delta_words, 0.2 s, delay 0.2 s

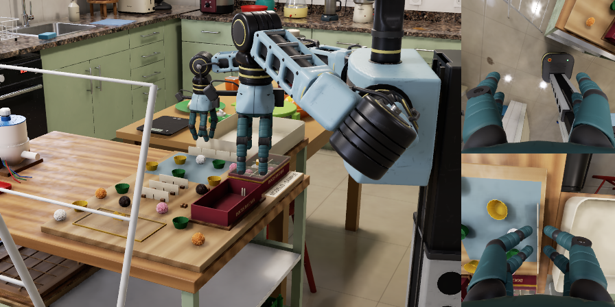R -82 618 1933, 0 100 0, 39 0 92, 16, tips 19 -16 131, 19 16 131, -19 16 131, -19 -16 131. L 45 394 1117, 0 100 0, 11 0 99, 112, tips 19 66 131, 19 -66 131, -19 -66 131, -19 66 131. Base. Camera 708, 0 33 94, 100 0 0

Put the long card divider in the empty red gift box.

R down 6 near 1 tipaway 0t500500500i500500500m500500500r500500500 L right 1 tipaway 0 B500500500
